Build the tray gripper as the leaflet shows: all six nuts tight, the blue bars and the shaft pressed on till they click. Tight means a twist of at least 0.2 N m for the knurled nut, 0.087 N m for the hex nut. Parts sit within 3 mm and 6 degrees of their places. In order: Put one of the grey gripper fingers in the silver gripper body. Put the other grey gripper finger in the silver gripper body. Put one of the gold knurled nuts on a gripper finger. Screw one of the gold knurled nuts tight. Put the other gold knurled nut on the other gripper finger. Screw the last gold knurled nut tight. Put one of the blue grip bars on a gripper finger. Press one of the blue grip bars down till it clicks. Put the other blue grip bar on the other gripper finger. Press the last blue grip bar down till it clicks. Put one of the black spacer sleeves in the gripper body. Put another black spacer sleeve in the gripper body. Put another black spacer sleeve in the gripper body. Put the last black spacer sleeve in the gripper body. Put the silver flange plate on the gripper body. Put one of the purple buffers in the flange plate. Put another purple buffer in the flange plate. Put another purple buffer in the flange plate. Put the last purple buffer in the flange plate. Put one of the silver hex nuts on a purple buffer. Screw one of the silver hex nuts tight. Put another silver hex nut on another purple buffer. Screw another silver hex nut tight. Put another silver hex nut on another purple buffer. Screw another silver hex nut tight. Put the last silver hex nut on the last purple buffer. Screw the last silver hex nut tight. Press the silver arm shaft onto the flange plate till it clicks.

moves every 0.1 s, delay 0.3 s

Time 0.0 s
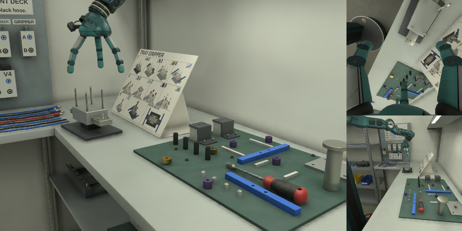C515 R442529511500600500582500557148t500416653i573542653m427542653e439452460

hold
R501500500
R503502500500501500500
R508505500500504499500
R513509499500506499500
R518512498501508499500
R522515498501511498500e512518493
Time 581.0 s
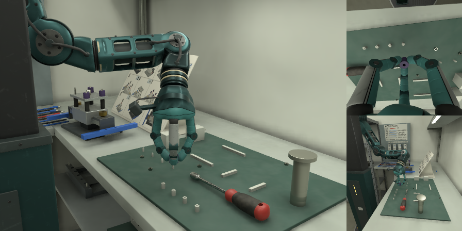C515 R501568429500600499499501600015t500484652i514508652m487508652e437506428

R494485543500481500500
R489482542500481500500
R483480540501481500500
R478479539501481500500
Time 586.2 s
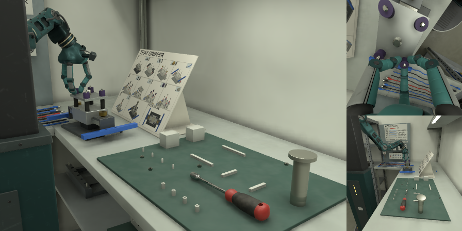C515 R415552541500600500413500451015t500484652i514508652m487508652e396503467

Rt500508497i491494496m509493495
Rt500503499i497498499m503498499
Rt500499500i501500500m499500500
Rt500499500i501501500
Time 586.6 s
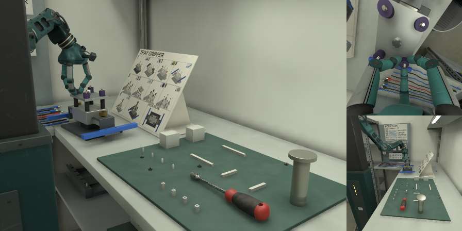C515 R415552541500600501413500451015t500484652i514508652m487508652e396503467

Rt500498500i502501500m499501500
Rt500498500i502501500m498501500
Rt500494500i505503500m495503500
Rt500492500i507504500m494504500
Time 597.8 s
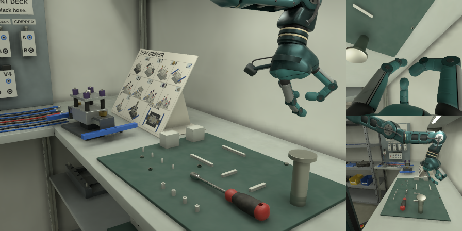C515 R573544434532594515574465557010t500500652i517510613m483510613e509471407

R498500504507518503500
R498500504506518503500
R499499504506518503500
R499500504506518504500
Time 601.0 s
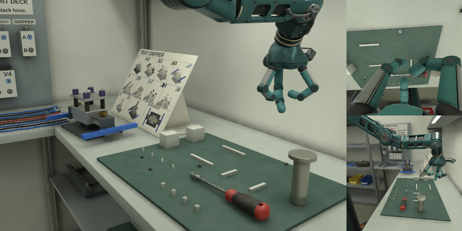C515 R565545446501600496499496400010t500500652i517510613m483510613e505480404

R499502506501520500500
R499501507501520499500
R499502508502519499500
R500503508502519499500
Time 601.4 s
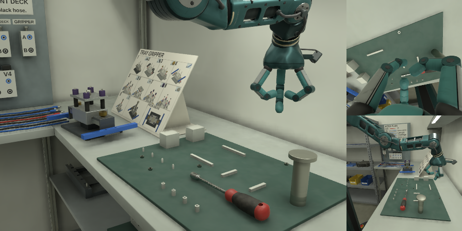C515 R564546448498600496472495404010t500500652i517510613m483510613e501485405

R501505507501519499500
R500512508501519499500
R500519507501517498500
R500530504501512499500
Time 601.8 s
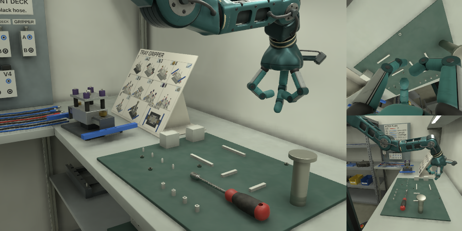C515 R564546451498600499446498416010t500500652i517510613m483510613e498488406

R500537503500507499500
R500534501
R500526500
R501514499
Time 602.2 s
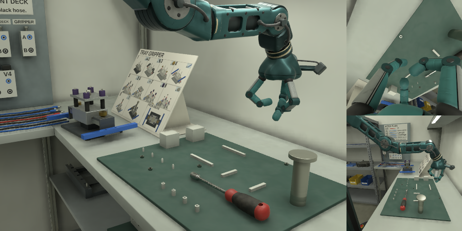C515 R564554454500600500428500431010t500500652i517510613m483510613e496489408

hold
R500500500
hold
hold
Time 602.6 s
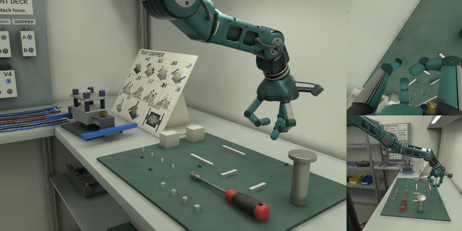C515 R564565454500600500426500433010t500500652i517510613m483510613e499484410

hold
Re497508498
Re496514497
Re495517497
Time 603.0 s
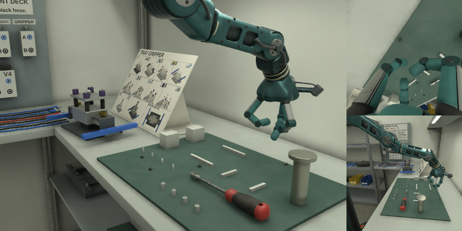C515 R564565454500600500426500432010t500500652i517510613m483510613e499484410

R500498500e496517497
Re495520497
R500499500e496521497
Re497522498
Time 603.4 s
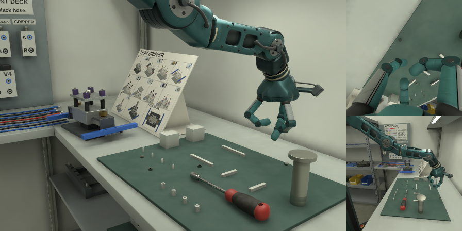C515 R565565454500600500426500432010t500500652i517510613m483510613e497488409

Re498523498
Re498523499
Re499522499
Re500521500
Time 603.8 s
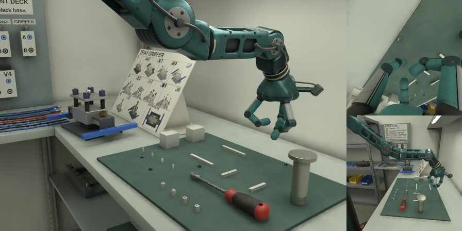C515 R564565454500600500426500432010t500500652i517510613m483510613e495497408

Re500521500
Re501520500
Re502519501
Re502518501
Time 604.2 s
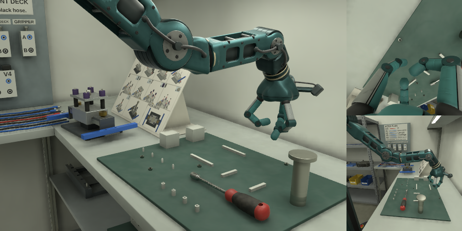C515 R564565454500600500426500432010t500500652i517510613m483510613e495506408

Re502518501
Re503517502
Re503517502
Re504517502
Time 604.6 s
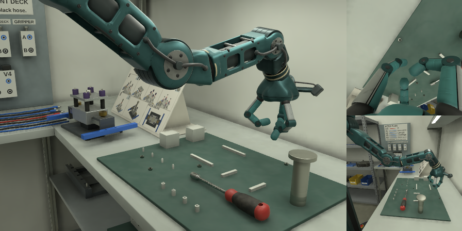C515 R564565454500600500426500432010t500500652i517510613m483510613e495515408

Re504517502
Re504516502
R500500500e504512502
Re503509502
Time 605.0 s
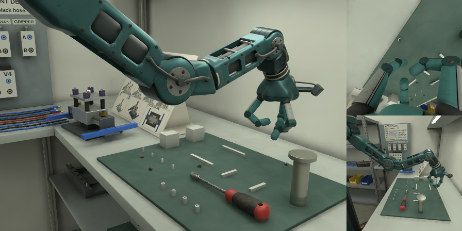C515 R564565454500600500426500432010t500500652i517510613m483510613e496522409

R500501500e502507501
Re502505501
hold
hold
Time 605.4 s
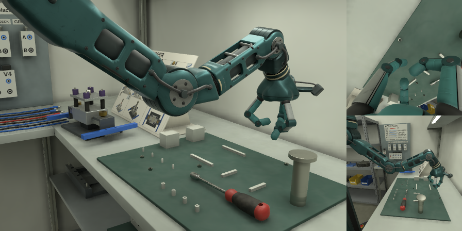C515 R565565454500600500426500433010t500500652i517510613m483510613e497528410

hold
hold
R504503503500499500500
R509506506500497500500
R514509509500496500500
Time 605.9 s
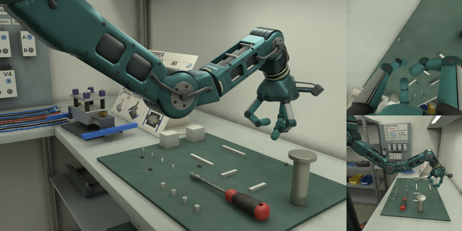C515 R565565454500600500426500432010t500500652i517510613m483510613e498529410

R516510510500496500500
R515509510501496500500
R512507508501497500500
R506504504
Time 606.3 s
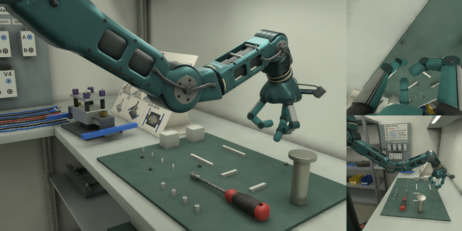C515 R568567456500600500429500430010t500500652i517510613m483510613e500525411

hold
hold
hold
R499507499
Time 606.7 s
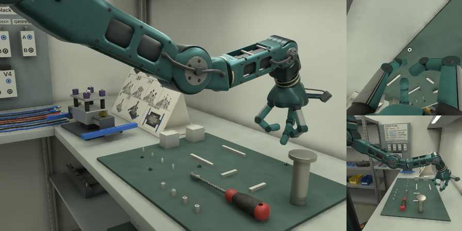C515 R573570459499600500431500427010t500500652i517510613m483510613e504518413

R499514498
R499519497
R499519498
R499516499500500499500
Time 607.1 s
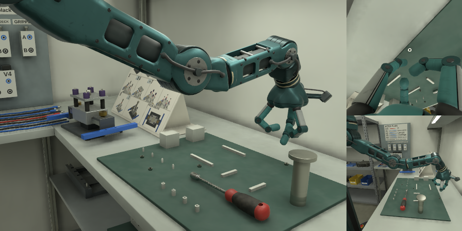C515 R573571459500600500431500427010t500500652i517510613m483510613e504519413

R500513500
R500512500
R500510500
R500506500
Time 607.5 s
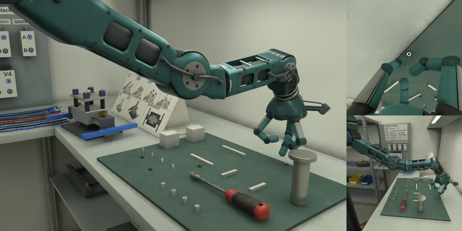C515 R572579458500600500431500427010t500500652i517510613m483510613e503520412

R500502500
hold
hold
R501500497
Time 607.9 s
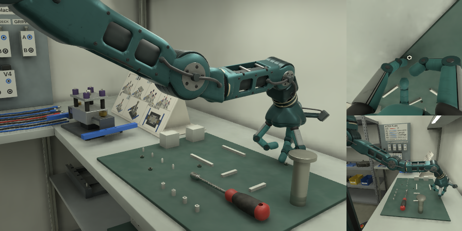C515 R572583458500600500432500427010t500500652i517510613m483510613e503520412

R503500495
R504500493
R504500493
R504500493
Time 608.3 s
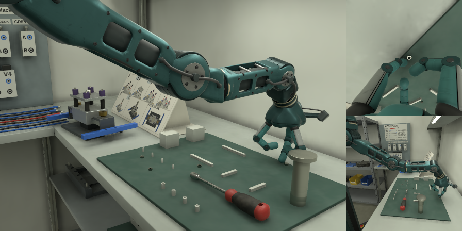C515 R572583458500600500432500427010t500500652i517510613m483510613e503521412

R504500494
R502500496
hold
hold
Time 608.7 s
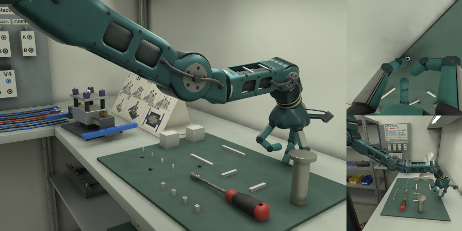C515 R574583455500600500432500427010t500500652i517510613m483510613e504521410

hold
R499495502
R498489503
R499480503
R499474501
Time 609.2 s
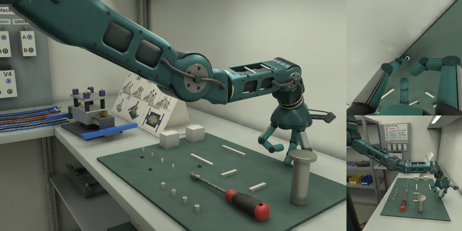C515 R574583454500600500432500427010t500500652i517510613m483510613e504521410

R500475500
R500481500
R500490500
R500496500
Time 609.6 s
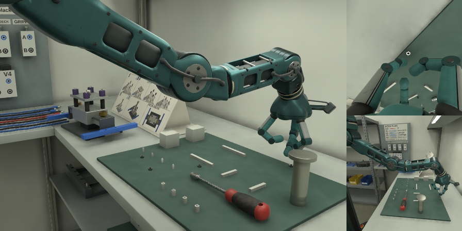C515 R574575455501600500432501427010t500500652i517510613m483510613e504521410

hold
hold
Rt500496502i501501504m499500504
Rt500475508i509505522m492505522
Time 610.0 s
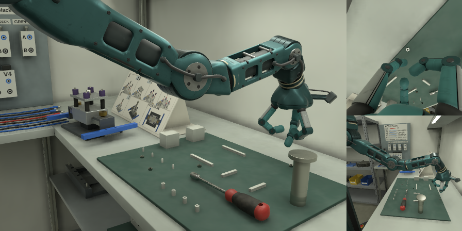C515 R574570455500600500432500427010t500500652i517510613m483510613e504520410

Rt500451509i530517538m471517538
Rt500432501i544526535m456525535
Rt500441494i547527519m453527519
Rt500461491
hold
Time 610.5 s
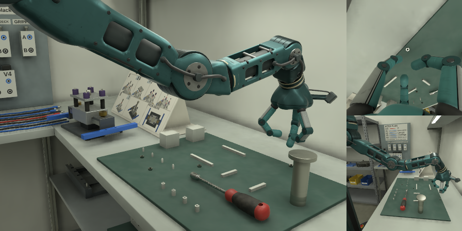C515 R574570455500600500432500427038t500477660i525515634m475515634e504520410

Ri504503499m495503499
hold
R499495500t500506500i496498500m504497500
R498487500500499500500t500512500i491495500m510494500
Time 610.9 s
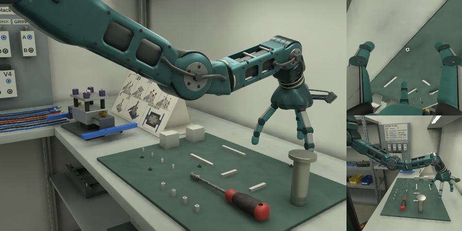C515 R574570455500600500432500427148t500418653i572541653m428541653e504520410

R492482498t500512500i491495500
R483482496500498500500t500509499i491495499m509495499
R474487494t500506499i491495499m509495499
R469491493499497501500t500505500i491495500m509495500
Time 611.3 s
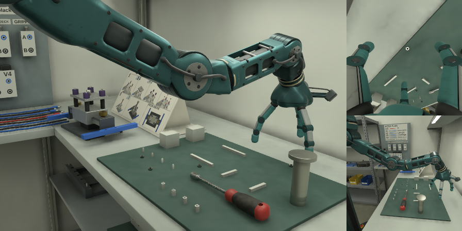C515 R574568455500600500432500427141t500422653i568539653m432539653e504520410

R465494492499497501500t500505500i490494500m510494500
R462495492500496501500t500506500i489494500m511494500
R458495491500496501500t500507500i490494500m510494500
R455495490499496501500t500508500i490494500m510494500
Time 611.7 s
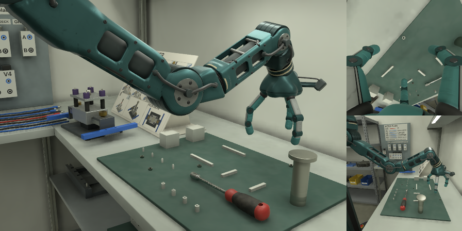C515 R564562453501600500434501425116t500432652i557533652m443533652e499528409

R453494489499496501500t500508500i490494498m510494498
R451494489499495501500t500508500i490494494m510494494
R451494489500495501500t500509500i490494490m510494490
R452494489500496501500t500509500i489494486m511494486
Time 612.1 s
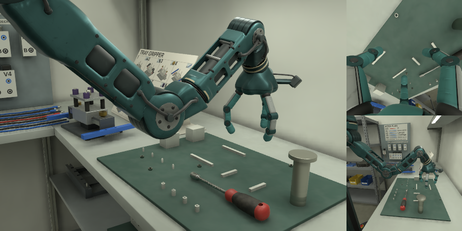C515 R548560449501600500438501421093t500440652i545526653m455526653e490539406

R459495490499497501500t500512495i490494489m510494489
R469496493499497501500t500512491i490494494m510494494
R481498496t500511488i491495498m509495498
R491499499t500512488i490494499m510494499
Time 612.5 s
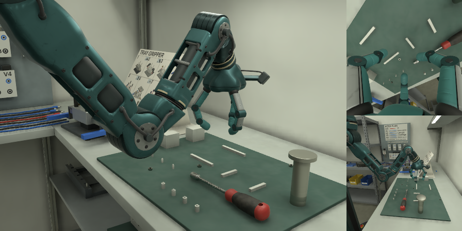C515 R528557445501600501443501418065t500451652i532518643m469518643e480547403

Rt500510493i495497500m505497500
Rt500508496i496497500m504498500
Rt500506499m502499500
Rt500505500
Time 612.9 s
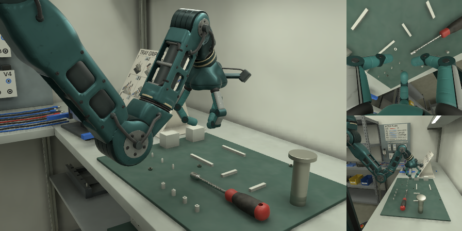C515 R518556443501600500445501416037t500466640i520512637m480512637e476550403

Rt500504500
Rt500502500
Rt500505497i493496496m507496496
Rt500504500i499500500m501500500
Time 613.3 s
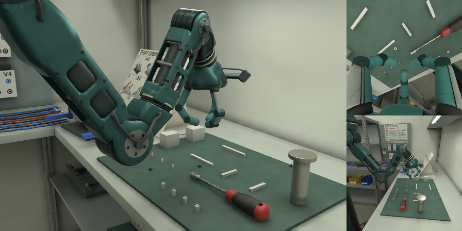C515 R518556443500600500445500416025t500475637i516509637m484509636e476550403

Rt500505498i494497497m506497497
R500501500t500501502i503502502m497502502e497496497
Rt500500501e494494495
Re493492494
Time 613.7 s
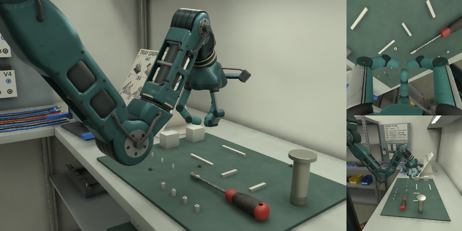C515 R518556443500600500445500416016t500481636i513507635m487507635e476550403

Re492492494
Re492490493
Re491488492
Re490487492
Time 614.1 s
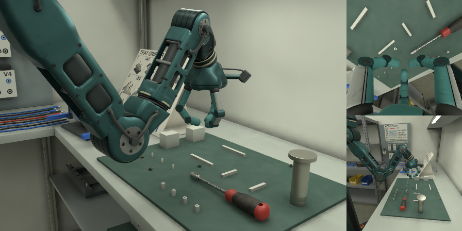C515 R518556443500600500445500416019t500481637i515509636m485509636e474548401

Re490486492
Re490485492
Re490485492
Re490484492
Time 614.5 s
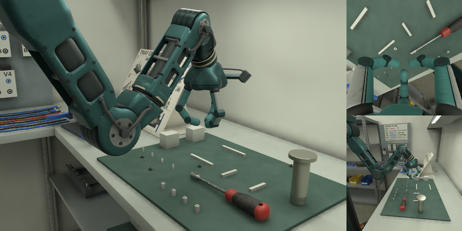C515 R518556443500600500445500416020t500481637i516509637m484509636e470543398

Re491483492
Re491483493
Re492483493
Re492483494
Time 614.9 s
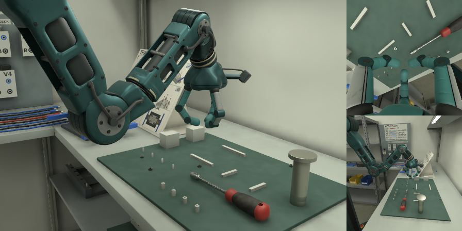C515 R518556443500600500445500416020t500481637i516509637m484509636e466537395

Re493482494
Re493482494
Re493482495
Re494482495
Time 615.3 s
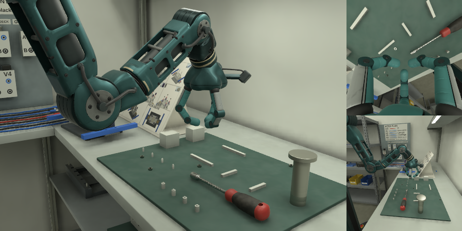C515 R518556443500600500445500416020t500481637i516509637m484509636e463530393

R500499500e495483496
Re496485497
Re497489498
Re498492498
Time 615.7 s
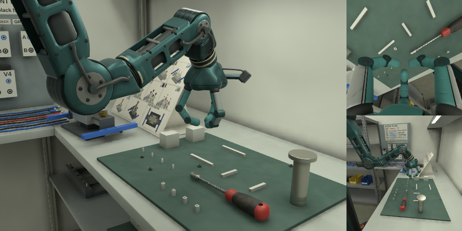C515 R518556443500600500445500416020t500481637i516509637m484509636e460522390

hold
hold
Re500498500
hold
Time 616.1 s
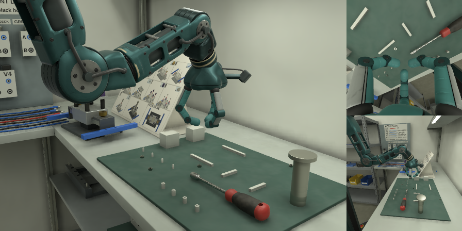C515 R518556443500600500445500416020t500481637i516509637m484509636e459517389

hold
hold
hold
hold
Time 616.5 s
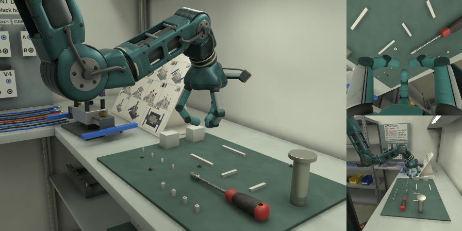C515 R518556443500600500445500416020t500481637i516509637m484509636e458516389

B500500505
B500500514
B500500525
B500500535
R499499501 B500500543
R499499501500499500500 B500500552
